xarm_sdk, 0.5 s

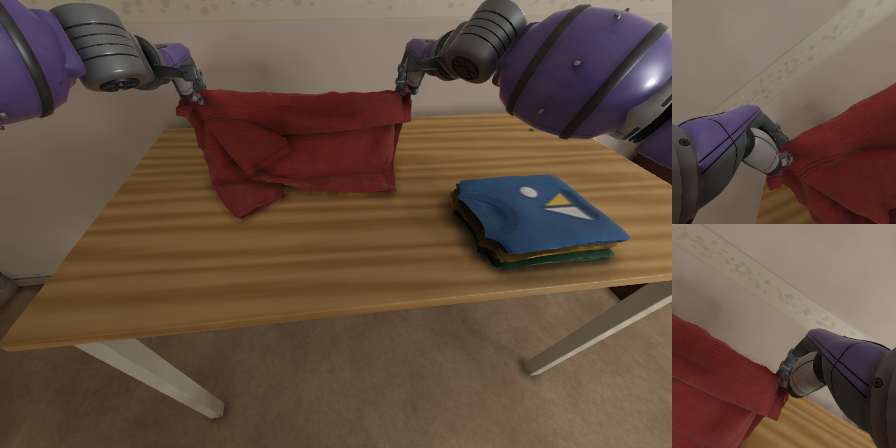R 770 -209 188, 49 7 -87, 87 1 50, 0, tips 15 49 121, 21 57 126, 4 54 124, -13 50 122. L 768 205 190, 50 0 -87, -87 0 -50, 0, tips 17 -44 122, 23 -60 126, 5 -58 126, -13 -52 122. Base. Head -6 45. Camera 206 -9 377, 70 -7 -71, -11 -99 0
right.set_servo_cartesian([769.5, -209.2, 188.1, 150.2, -3.4, 92.3])
right.set_gripper_position(0)
right.move_thumb(15.0, 48.6, 120.7)
right.move_index(20.8, 56.8, 125.8)
right.move_middle(3.5, 53.9, 124.3)
right.move_ring(-12.7, 49.7, 121.8)
left.set_servo_cartesian([767.9, 204.6, 189.6, -150.1, -0.2, -89.8])
left.set_gripper_position(0)
left.move_thumb(17.4, -43.8, 122.2)
left.move_index(22.9, -59.6, 125.9)
left.move_middle(5.0, -58.0, 125.8)
left.move_ring(-12.7, -51.9, 122.2)
base.move(0.0, 0.0, 0.0)
head.move(-6.1, 45.0)

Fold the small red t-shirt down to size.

right.set_servo_cartesian([769.4, -209.2, 188.5, 150.2, -3.4, 92.3])
right.move_thumb(20.9, 78.5, 101.5)
right.move_index(19.7, 31.1, 113.4)
right.move_middle(4.2, 44.5, 119.6)
right.move_ring(-12.6, 50.3, 121.7)
left.set_servo_cartesian([767.8, 204.8, 189.8, -150.1, -0.2, -89.8])
left.set_gripper_position(2)
left.move_thumb(20.9, -77.0, 101.9)
left.move_index(19.1, -33.5, 113.4)
left.move_middle(5.0, -44.1, 119.2)
left.move_ring(-12.6, -51.3, 121.9)
base.move(0.1, 0.0, 0.0)
